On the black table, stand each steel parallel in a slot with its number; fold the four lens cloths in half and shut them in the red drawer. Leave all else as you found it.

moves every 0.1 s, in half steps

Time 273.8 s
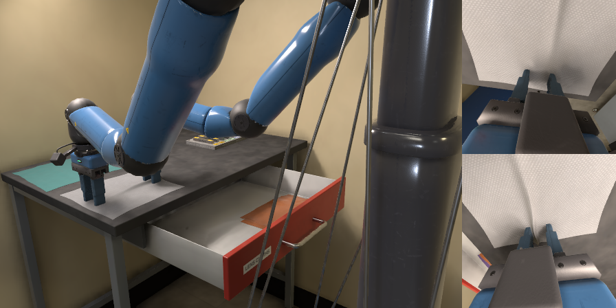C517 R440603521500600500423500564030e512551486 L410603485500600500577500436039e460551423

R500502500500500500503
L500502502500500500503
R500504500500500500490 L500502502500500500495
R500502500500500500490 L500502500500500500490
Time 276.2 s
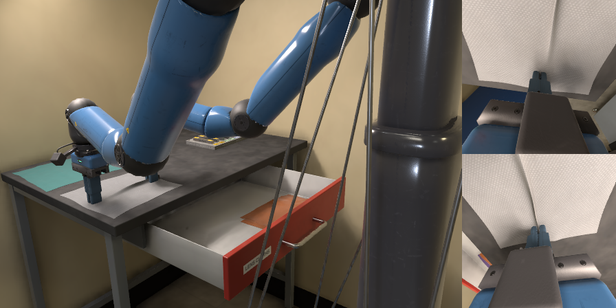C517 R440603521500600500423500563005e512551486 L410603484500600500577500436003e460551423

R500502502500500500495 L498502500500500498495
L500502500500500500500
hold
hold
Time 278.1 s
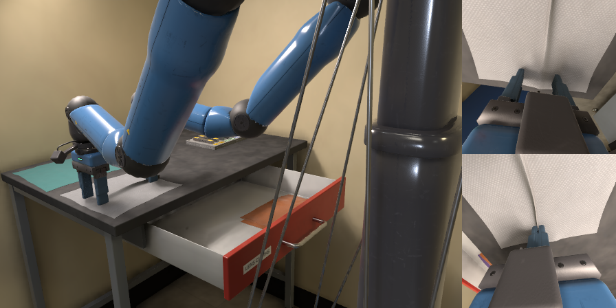C517 R440603521500600500423500563002e512551486 L411602484500600500577500436060e460552422

L500508502
L500508502
L500506500
L500504500
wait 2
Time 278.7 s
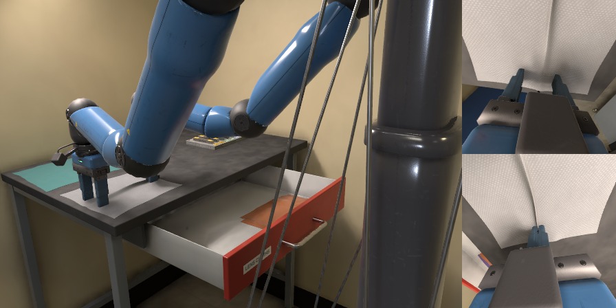C517 R440603521500600500423500563002e512551486 L411603484500600500577500436060e460552422

L500502500500500500490
L500502500500500500490
L500502500500500500490
hold
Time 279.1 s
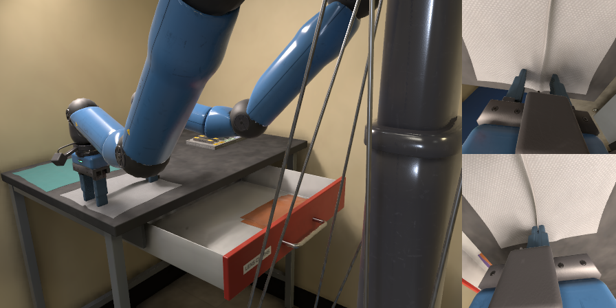C517 R440603521500600500423500563002e512551486 L411603484500600500577500436050e460552422

hold
hold
L500502500500500500492
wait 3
L500502502500500500503
hold
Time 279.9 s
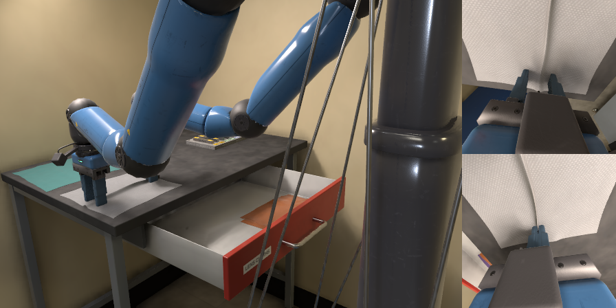C517 R440603521500600500423500563002e512551486 L411603484500600500577500436042e461552422

L500502502500500500492
L500502500500500500490
L500502500500500500490
L500502500500500500490
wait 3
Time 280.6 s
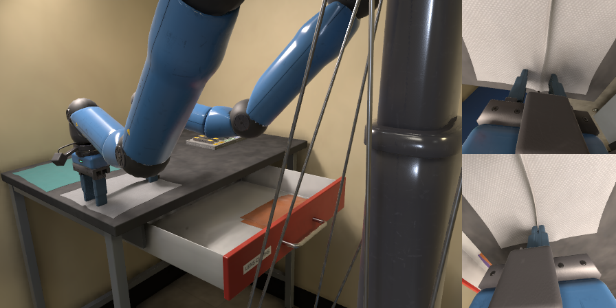C517 R440603521500600500423500563002e512551486 L411603484500600500577500436045e461552422

hold
hold
hold
L498502502500500500490
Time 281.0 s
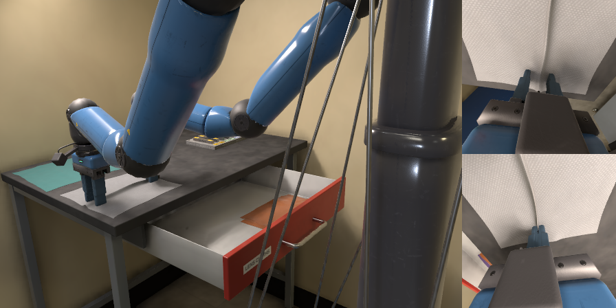C517 R440603521500600500423500563002e512551486 L411603484500600500577500436028e461552422

L498502502500500500490
L500502500500500500504
hold
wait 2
L500502500500500500490
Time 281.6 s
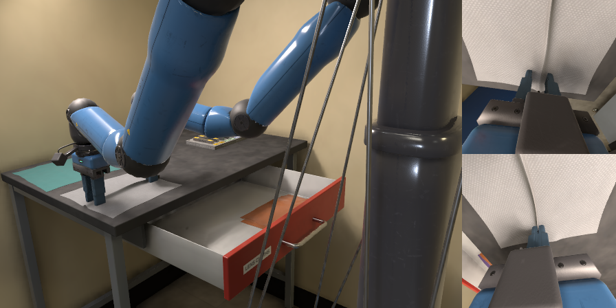C517 R440603521500600500423500563002e512551486 L411603484500600500577500436029e461552422

L500502500500500500490
L500502500500500500490
hold
L498502502500500500503
hold
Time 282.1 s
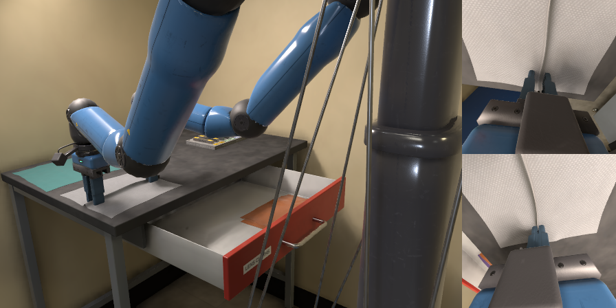C517 R440603521500600500423500563002e512551486 L411603484500600500577500436019e461552422

L500502502500500500493
hold
L500502500500500500490
L500502500500500500490
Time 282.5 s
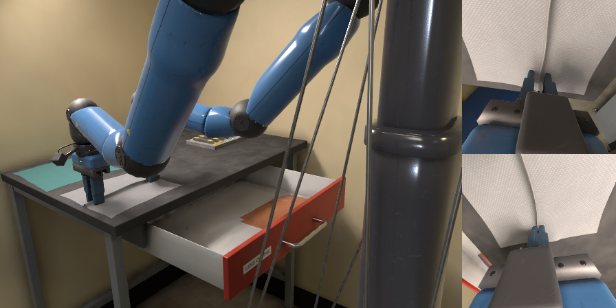C517 R440603521500600500423500563002e512551486 L411603484500600500577500436014e461552422

L500502500500500500490
hold
L500502502500500500495
hold
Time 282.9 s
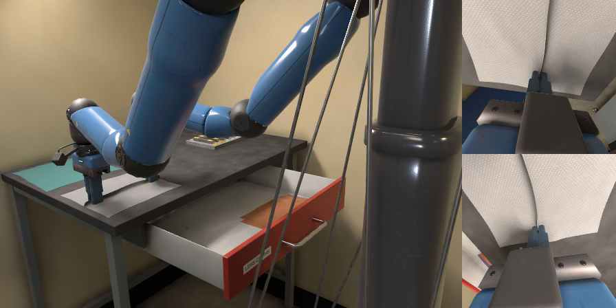C517 R440603521500600500423500563002e512551486 L411603484500600500577500436006e461552422

L498502500500500500503
hold
L500502500500500500495
hold
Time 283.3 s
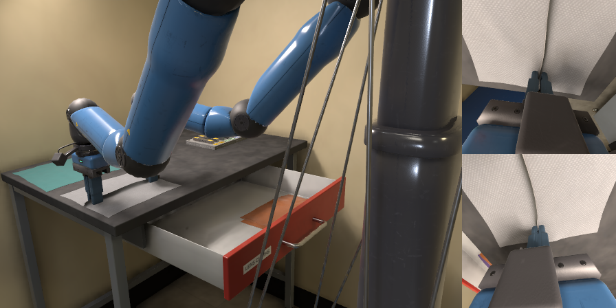C517 R440603521500600500423500563002e512551486 L411603484500600500577500436007e461552422

hold
hold
hold
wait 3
R500492500500500502500 L500492500502500500500
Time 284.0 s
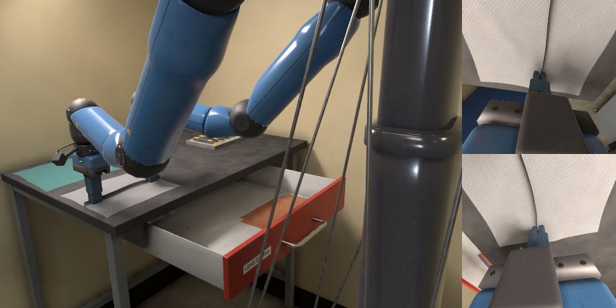C517 R440603521500600500423500563002e512551486 L411603484500600500577500436002e461552422

R500482500501500504500 L500482500502500502500
R500472500503500505500 L498470502503500505500
R500464500504500503500 L500464500503498505500
R500462500504498503500 L500464498503498505500
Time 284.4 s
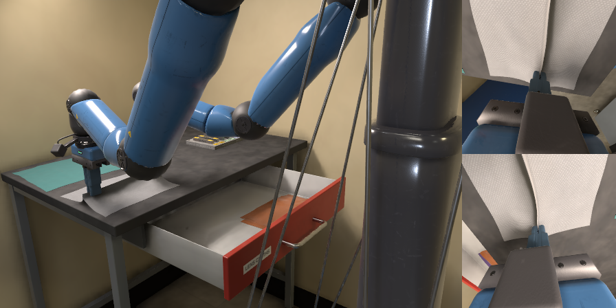C517 R440597521497600502423496563002e513552486 L411597484496600502578504437002e461553421

R500464500505498505500 L500466500503500505500
R500466500505500505500 L500466500504500503500
R502466500503500505500 L500466498503498505500
R502466498503498505500 L502466498505498505500
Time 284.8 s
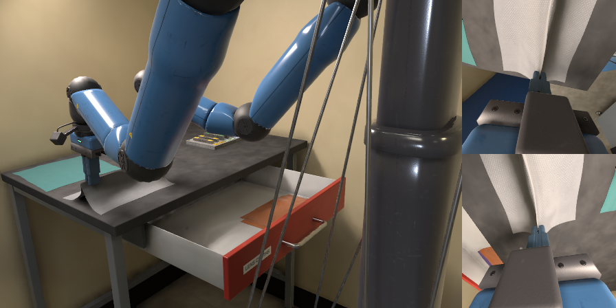C517 R440589521493600505422491562002e514553485 L411589484493600505578509438002e462553421

R502466498505498505500 L502466498505500505500
R502468498507500507500 L502466498505500507500
R502468498506500509500 L502468498508500510500
R502468498508500510500 L502470498508500510500
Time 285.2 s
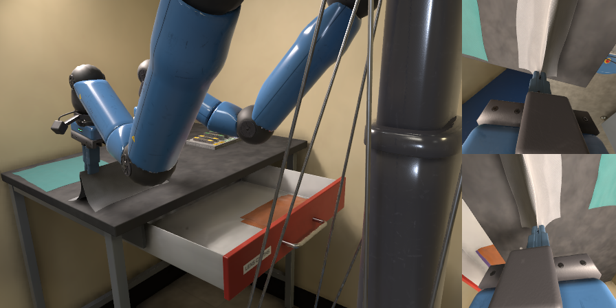C517 R441581521486599510423483561002e515554484 L411582484487599511577517439002e464555419

R503470496508500510500 L502470498508500510500
R503470496508500510500 L502468498508500512500
R505470497508500510500 L503470496508500512500
R507474497508500512500 L507474497508500510500
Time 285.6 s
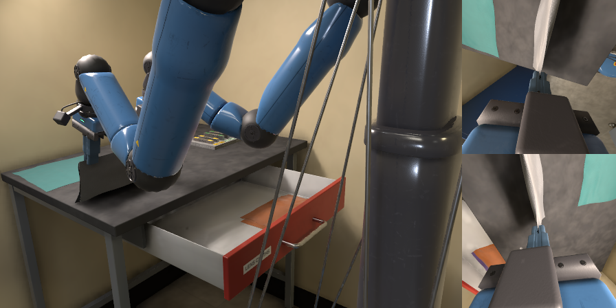C517 R441575520479596517425473560002e517556482 L412575483479596517575527440002e466557418

R511478498508500510500 L511476498508500510500
R521480496507500507500 L521480496506500509500
R534486494505500505500 L534486492
R544492494503500505500 L544492492503500505500
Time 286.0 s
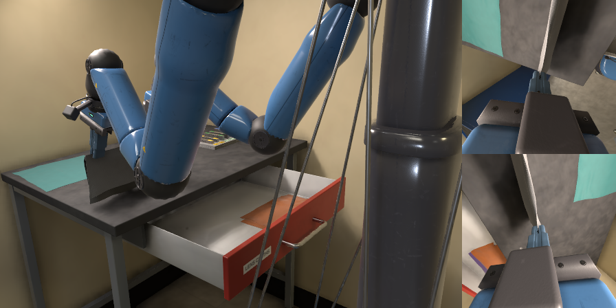C517 R447571519473594521426466558002e522560480 L418571482474594521574534441002e470559415

R550498494503500505500 L548498493
R553500492 L550500494504500503500
R550500494504500503500 L550500494504500503500
R550502494 L551502492504500503500
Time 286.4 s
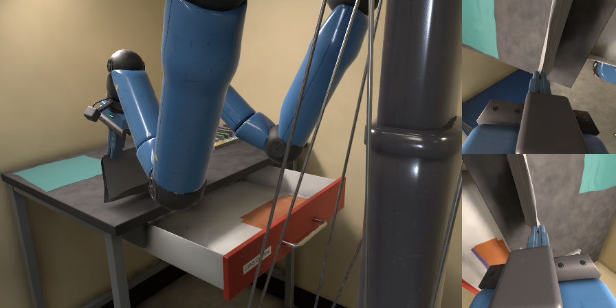C517 R459571518470593523427462558002e532565477 L429571481471593523573537442002e477563411

R552502494502502502500 L551502492501500504500
R552500494504502503500 L550500494501500504500
R551500492504500503500 L550500494504500503500
R550500494504500503500 L551500492504500503500
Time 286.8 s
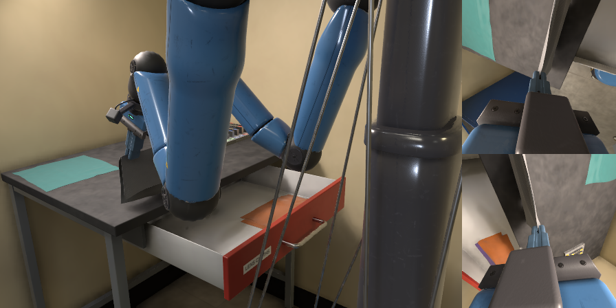C517 R470571516468591525429459557002e542569473 L440571479468591526571541443002e483566407

R552500494504500503500 L551500492
R552500494501500504500 L551500492502500502500
R550502494501500504500 L550500494503500505500
R550502494504500503500 L550500494503500505500
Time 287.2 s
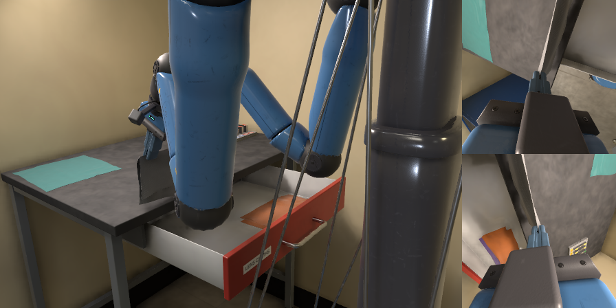C517 R482572515465590527430456556002e552571468 L452571477466590527570544444002e489568402

R550500494504500503500 L549500491
R546500493504502503500 L544502492502502502500
R540500494 L538502495504502503500
R531500496502500500500 L529500496502500502500
